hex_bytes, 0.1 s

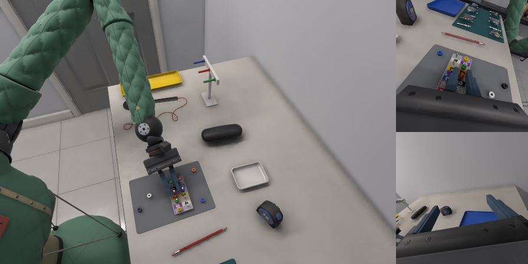R 138 475 -100, 73 15 67, 66 11 -74, 110. L -84 680 288, 38 53 -76, -89 0 -45, 18. Camera 710, -1 80 60, 100 1 0

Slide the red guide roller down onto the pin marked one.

8027FB7FE8008008000007EB804809800800800D61
